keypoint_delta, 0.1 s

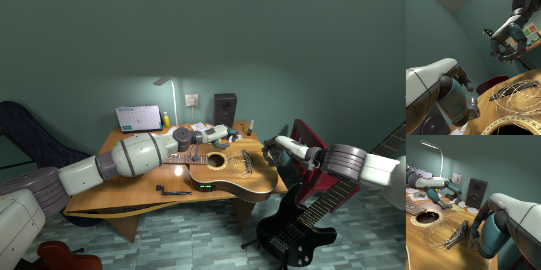R 266 477 416, -39 89 22, -12 -29 95, 0, tips 24 47 134, 28 68 135, 9 54 84. L 140 496 531, 66 71 25, -66 71 -25, 5, tips 24 -40 133, 27 -76 135, 8 -54 93. Base. Head -6 40. Camera 636, 0 64 76, 100 0 0

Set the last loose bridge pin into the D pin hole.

R508506503471485505477486505t500502499i501497498m500500500 L500500500503496501497503499t500499499i500500500m500500500 B500500500 E500500
